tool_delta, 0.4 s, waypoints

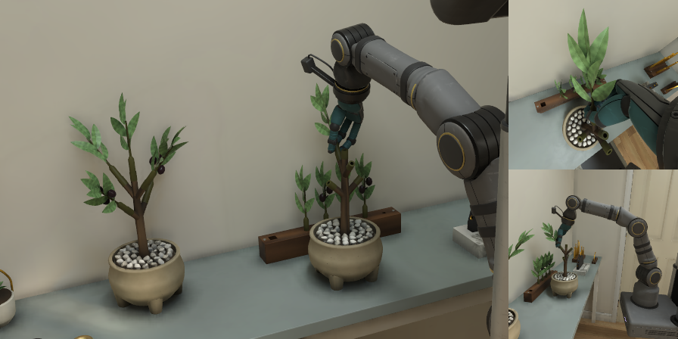R 114 476 1311, -47 88 -12, 57 40 72, 0, tips 12 35 103, 17 41 103, 4 48 104. Base. Camera 728, -3 36 93, 100 7 0

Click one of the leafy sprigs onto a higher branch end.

R504499498500500500500t502521490i500493497m500487493 B500500500
